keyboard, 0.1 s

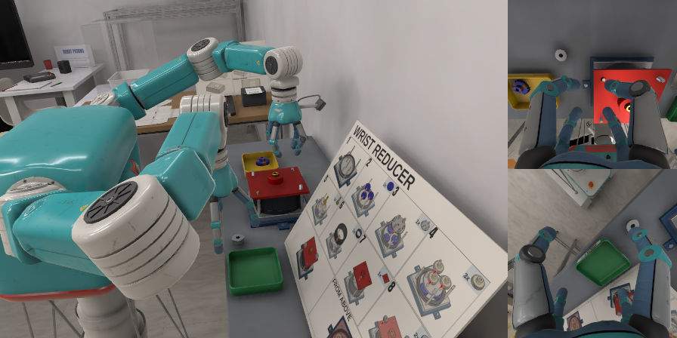R -96 400 603, -1 100 1, 100 1 8, 121, tips 0 -67 123, 67 0 123, 0 67 123, -67 0 124. L 53 382 901, -1 100 0, 77 0 -63, 48, tips 0 31 122, 31 0 123, 0 -31 123, -31 0 123. Base. Camera 510, -3 43 90, 100 8 0

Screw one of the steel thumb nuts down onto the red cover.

L> d7 f10 w16 q10
